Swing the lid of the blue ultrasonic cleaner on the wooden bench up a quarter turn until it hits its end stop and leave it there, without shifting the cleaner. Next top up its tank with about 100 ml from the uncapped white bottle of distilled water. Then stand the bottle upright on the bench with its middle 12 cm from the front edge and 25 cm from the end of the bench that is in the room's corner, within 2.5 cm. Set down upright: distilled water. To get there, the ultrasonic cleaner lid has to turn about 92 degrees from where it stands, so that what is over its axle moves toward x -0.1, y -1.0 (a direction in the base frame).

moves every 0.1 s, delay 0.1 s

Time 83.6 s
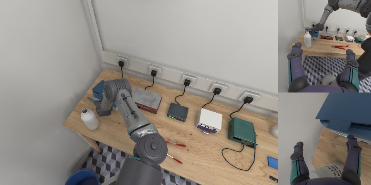C554 R437685369453554570580559508084t500450596i508549597m492549597e481612331 L423643240543513589590492458083t500550596i508451597m492451597e422599165

R496488507500500499500
R499481504500499497500
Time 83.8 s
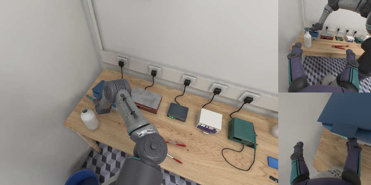C554 R436684371453554570580559508084t500450596i508549597m492549597e480612331 L423643240543513589590492458083t500550596i508451597m492451597e422599166

R501475504501498492500
R502471507502498487500
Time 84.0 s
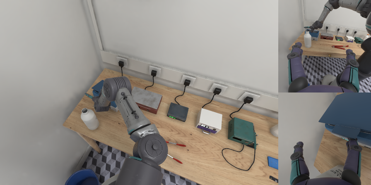C554 R436679372454556569582557509084t500450596i508549597m492549597e481609331 L423643240543513589590492458083t500550596i508451597m492451597e422599165

R504469512502497483500e489466485
R508469518501496482500
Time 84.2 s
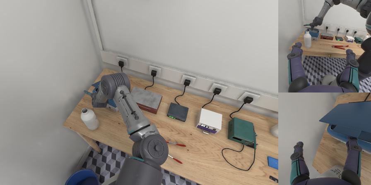C554 R436673374459559569587547511084t500450596i508549597m492549597e480602330 L423643240543513589590492458083t500550596i508451597m492451597e422599165

R511472523501495482500
R514477526500495482500 L501500500
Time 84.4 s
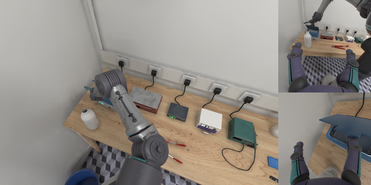C554 R438666378465564568593535514084t500450596i508549597m492549597e478595326 L423643240543513589590492458083t500550596i508451597m492451597e422599166

R516483529499494482500
R516488529498494483500
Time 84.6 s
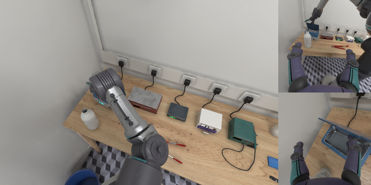C554 R441662384471569567596522518084t500450596i508549597m492549597e475592323 L423643240543513589590492458083t500550596i508451597m492451597e422599165

R516493527498494485500
R514497524498495487500
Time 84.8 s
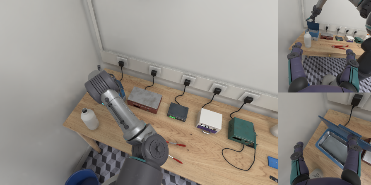C554 R445660390477573565597511522084t500450596i508549597m492549597e472594322 L423643240543513589590491458083t500550596i508451597m492451597e422599165

R512500518498496491500
R508501512499498495500
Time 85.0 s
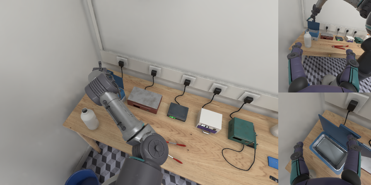C554 R448660395481576563597502526084t500450596i508549597m492549597e471598322 L423643240543513589590491458083t500550596i508451597m492451597e422599165

R506501509
R505501508
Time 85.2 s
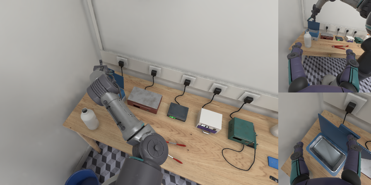C554 R449660397483576562596500527084t500450596i508549597m492549597e471600323 L423643240543513589590492458083t500550596i508451597m492451597e422599165

R503500505
hold
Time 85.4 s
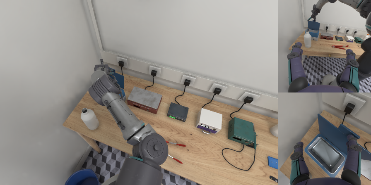C554 R450660399483576562596500527084t500450596i508549597m492549597e472602324 L423643240543513589590492458083t500550596i508451597m492451597e422599165

R501500500
hold
hold
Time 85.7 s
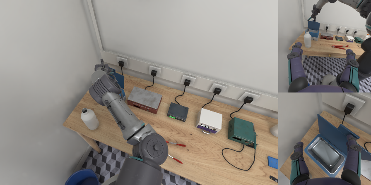C554 R450660399483576562596500527084t500450596i508548597m492549597e472602325 L423643240543513589590492458083t500550596i508451597m492451597e422599166

R499500496501498501500i500502499
R498500491502496502500
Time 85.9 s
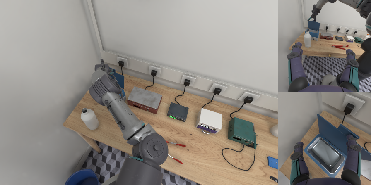C554 R450660399483576562596500527084t500450596i508548597m492549597e472602325 L423643240543513589590491458083t500550596i508451597m492451597e422599166

R498501482504494504500
R500504472506492505500
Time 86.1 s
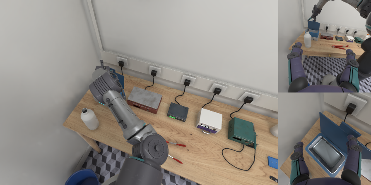C554 R450660396479574563595501530084t500450596i508550596m492549597e473599324 L423643240543513589590491458083t500550596i508451597m492451597e422599165

R504509464507489506500
R506512459509487507500i500499500e552493521
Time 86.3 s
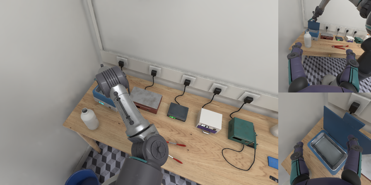C554 R450661389472570565593503536084t500450596i508550596m492549597e479593326 L423643240543513589590491458083t500550596i508451597m492451597e423599165

R508515458510486508500e548507519
R510517458510485508500e540517516
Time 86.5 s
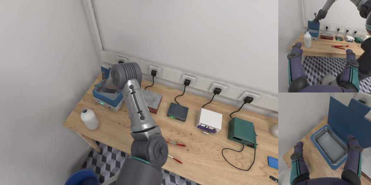C554 R451664380462564567589505546084t500450596i508549596m492549597e490591331 L423643240543513589590492458083t500550596i508451597m492451597e422599165

R510520459509486508500
R510522460509486508500
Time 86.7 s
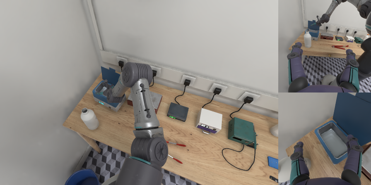C554 R453668371451556566583507556084t500450596i508549596m492549597e499594334 L423643240543513589590492458083t500550596i508451597m492451597e422599165

R509524461510486508500
R506526461510486508500
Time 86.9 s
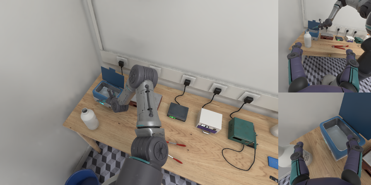C554 R455673363441549564576507564084t500450596i508549596m492549597e504600337 L423643240543513589590492458083t500550596i508451597m492451597e422599165

R501527464509487508500
R495528466509487508500
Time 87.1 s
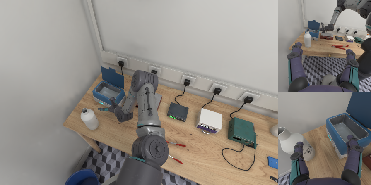C554 R456678355432540562569506572084t500450596i508549596m492549597e506608338 L423643240543513589590492458083t500550596i508451597m492451597e422599165

R488530468509486507500
R483530471508487507500
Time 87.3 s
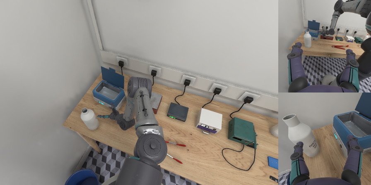C554 R454684347424532557562505579084t500450596i508549596m492549597e501616338 L423643240543513589590492458083t500550596i508451597m492451597e422599165

R480527476507489506500
R480522482506490505500
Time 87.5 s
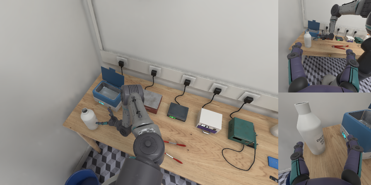C554 R450690342418525551554503584084t500450596i508549596m492549597e493624335 L423643240543513589590491458083t500550596i508451597m492451597e422599165

R484515488505493504500
R490509493503496503500
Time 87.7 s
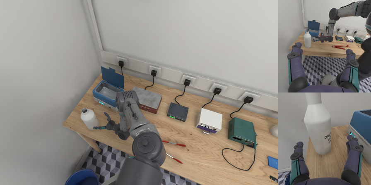C554 R445694338414519547548501588084t500450596i508549596m492549597e488631332 L423643240543513589590492458083t500550596i508451597m492451597e422599165

R495504497
hold
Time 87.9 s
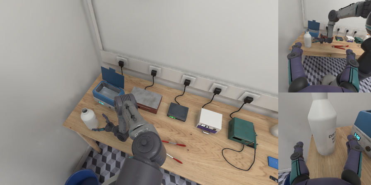C554 R444696337412517545546500589084t500450596i508549596m492549597e486634330 L423643240543513589590492458083t500550596i508451597m492451597e422599165

hold
hold
R496502502
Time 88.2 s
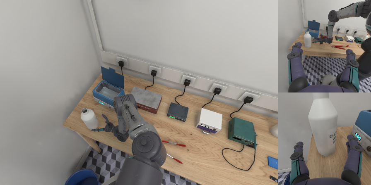C554 R443696337412517545546500589084t500450596i508549596m492549597e486635329 L423643240543513589590492458083t500550596i508451597m492451597e422599165

R490504505
R481507509
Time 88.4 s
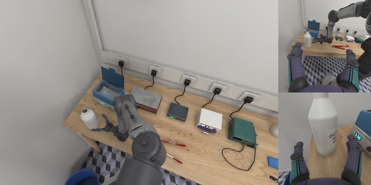C554 R443696337412517545546500589084t500450596i508549596m492549597e485635329 L423643240543513589590492458083t500550596i508451597m492451597e422599165

R475509512
R475509512
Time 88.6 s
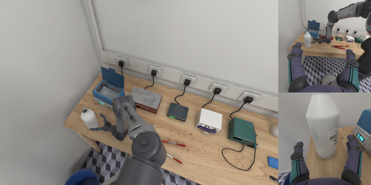C554 R439698339412517545546500589084t500450596i508549596m492549597e484636328 L423643240543513589590492458083t500550596i508451597m492451597e422599165

R478508511t500502500i500497500m500498500
R485506508t500505500i500494500m500495500
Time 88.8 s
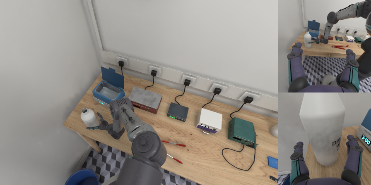C554 R433700342412517545546500589084t500450596i508549596m492549597e482638326 L423643240543513589590491458083t500550596i508451597m492451597e422599165

R491502504t500505500
R496501502t500504500i500495500m500496500
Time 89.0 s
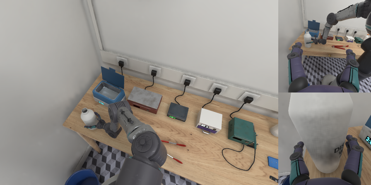C554 R430701344412517545546500589083t500452596i508545597m492546597e480640324 L423643240543513589590491458083t500550596i508451597m492451597e422599165

R498500501t500504500i500495500m500496500
Ri500494500m500496500
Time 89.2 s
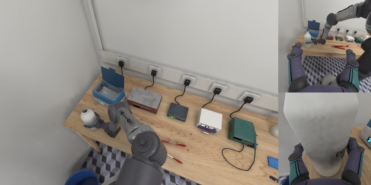C554 R428702344412517545546500589077t500456596i508542597m492544597e480640323 L423643240543513589590492458083t500550596i508451597m492451597e422599165

Rt500503500i500498501m500496500
R500500500t500503500i500500501m500496500
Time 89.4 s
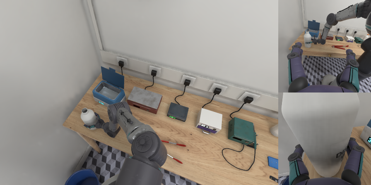C554 R428702344412517545546500589072t500458596i508540596m492541597e480640323 L423643240543513589590492458083t500550596i508451597m492451597e422599165

Rt500501500i500497500m500499500
R499500500t500516501i500485500m500488501
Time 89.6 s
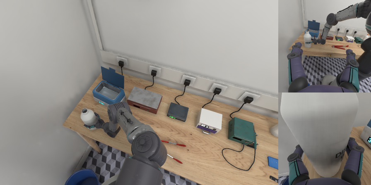C554 R428702344412517545546500589071t500458596i508540597m492540597e480640323 L423643240543513589590492458083t500550596i508451597m492451597e422599165

Rt500532498i500473499m500475500
Rt500542491i500466495m500466496
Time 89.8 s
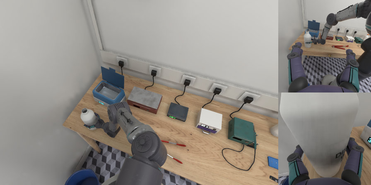C554 R428702344412517545546500589069t500459596i508539597m492539597e480641323 L423643240543513589590492458083t500550596i508451597m492451597e422599165

Ri500466495
Rt500542489i500465494m500465495
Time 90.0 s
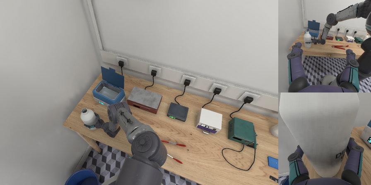C554 R428702344412517545546500589066t500461597i508538597m492538597e479641323 L423643240543513589590492458083t500550596i508451597m492451597e422599165

Ri500464494
R500499501
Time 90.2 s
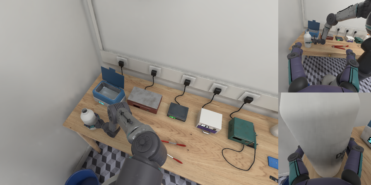C554 R428702344412517545546500589066t500461597i508538597m492538597e479641323 L423643240543513589590492458083t500550596i508451597m492451597e422599165

R502495501
R505489502
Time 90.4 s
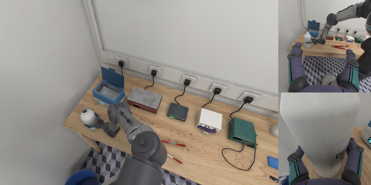C554 R428702344412517545546500589066t500461596i508538597m492538597e480640323 L423643240543513589590492458083t500550596i508451597m492451597e422599165

R509483503500501498500
R513479504499503494500
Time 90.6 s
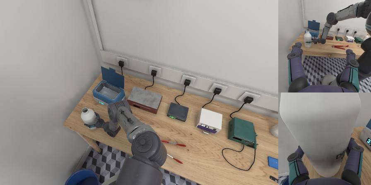C554 R429700345412517545546500589066t500461596i508538597m492538597e480638325 L423643240543513589590491458083t500550596i508451597m492451597e423599165

R516479505497507490500
R517481506496509487500
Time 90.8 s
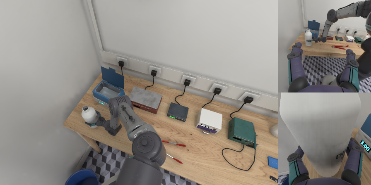C554 R432696345414521547548499588066t500461596i508538597m492538597e482633328 L423643240543513589590491458083t500550596i508451597m492451597e422599165

R517483506496510486500
R517484505496510485500
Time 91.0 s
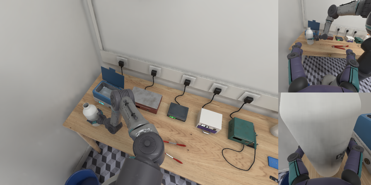C554 R435692347420530552553497584066t500461596i508538597m492538597e484625332 L423643240543513589590491458083t500550596i508451597m492451597e422599165

R517485505495511485500
R517486505495511485500
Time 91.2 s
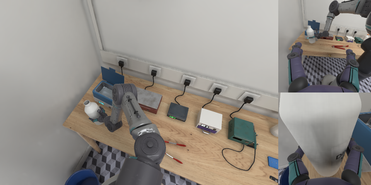C554 R439689348428541556559493580066t500461596i508538597m492538597e487619334 L423643240543513589590491458083t500550596i508451597m492451597e422599165

R518487506495510485500
R518488507495510485500
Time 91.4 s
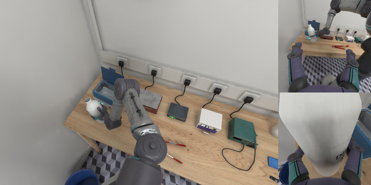C554 R443686349438550560565489576066t500461596i508538597m492538597e489614335 L423643240543513589590491458083t500550596i508451597m492451597e422599165

R518489507496510485500
R518489507496511484500
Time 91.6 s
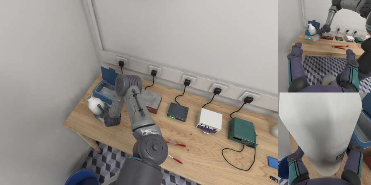C554 R447684351449559562569485571066t500461596i508538597m492538597e491608335 L423643240543513589590491458083t500550596i508451597m492451597e422599165

R519490508496511484500
R520491509496510485500
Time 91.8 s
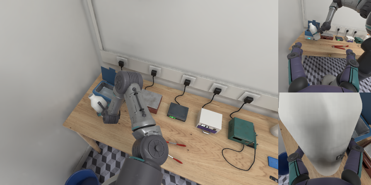C554 R451682353461566564572479566066t500461596i508538597m492538597e491604335 L423643240543513589590491458083t500550596i508451597m492451597e422599165

R520492509495510485500
R520493510495511485500
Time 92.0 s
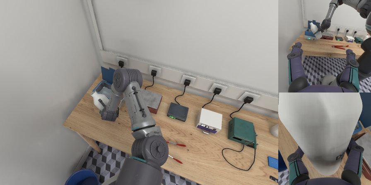C554 R456680354474572564574472562066t500461596i508538597m492538597e491599334 L423643240543513589590491458083t500550596i508451597m492451597e422599165

R520494510496511484500
R520495511496511484500
